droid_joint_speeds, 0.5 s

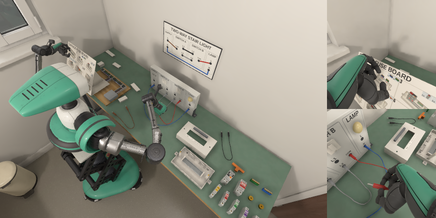R joints 71 65 -63 124 59 -92 139, 482 -216 172, 32 48 -82, 30 -87 -39, 1, tips 17 34 107, 18 56 109, 6 45 62, -10 43 56, -22 42 51. L joints -25 44 87 132 71 -91 52, 292 525 344, 57 -25 -78, -56 -81 -16, 13, tips 17 -27 106, 17 -67 107, 7 -43 74, -10 -40 66, -22 -39 60. Torso joints 291. Base. Camera -54 -719 1146, 45 39 -80, 68 -73 2

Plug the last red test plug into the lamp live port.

[-0.03, 0.13, 0.08, -0.06, 0.09, -0.02, 0.07, 1.00, 0.000, 0.000, 0.000, 0.000, 0.000, 0.000, 0.000, 0.000, 0.000, 0.000, 0.000, 0.000, 0.000, 0.000, 0.000, 0.00, 0.00, 0.00, 0.00, 0.00, 0.00, 0.00, 0.86, 0.000, 0.000, 0.000, 0.000, 0.000, 0.000, 0.000, 0.000, 0.000, 0.000, 0.000, 0.000, 0.000, 0.000, 0.000, 0.000, 0.000, 0.000, 0.000]
